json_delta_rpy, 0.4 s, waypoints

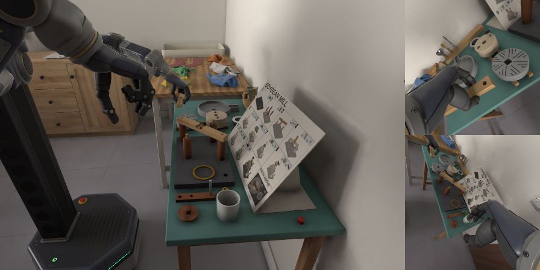R 441 -448 1100, 0 0 -100, 75 66 0, 40, tips 15 19 125, 24 74 126, 6 75 126, -10 40 66, -21 39 59. L 526 255 829, 1 0 -100, -100 8 -1, 23, tips 15 -28 124, 24 -66 125, 7 -66 125, -10 -40 59, -21 -39 54. Base. Camera 558 -886 1301, 6 86 -51, 100 -7 -1

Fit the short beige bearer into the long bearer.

{"right": {"position": {"x": 0.4, "y": -0.4, "z": -0.2}, "thumb": {"thumb_x": 0.1, "thumb_y": 0.3, "thumb_z": -0.5}, "middle": {"middle_x": 0.0, "middle_y": -0.4, "middle_z": -0.5}, "ring": {"ring_x": -0.2, "ring_y": 0.4, "ring_z": -0.7}, "little": {"little_x": 0.2, "little_y": -0.1, "little_z": -0.2}}, "left": {"position": {"x": 16.0, "y": -106.5, "z": 45.2}, "rotation": {"roll": 0.1, "pitch": 0.2, "yaw": -11.5}, "grip": 0.09, "thumb": {"thumb_x": 1.8, "thumb_y": -16.6, "thumb_z": -4.7}, "index": {"index_x": -1.1, "index_y": 8.0, "index_z": -2.1}, "middle": {"middle_x": -0.5, "middle_y": 7.5, "middle_z": -2.7}, "ring": {"ring_x": -0.1, "ring_y": -0.5, "ring_z": -1.7}, "little": {"little_x": -0.1, "little_y": -1.0, "little_z": -2.3}}, "base": {"forward": 0.2, "left": 0.1, "turn_left": 0.0}}
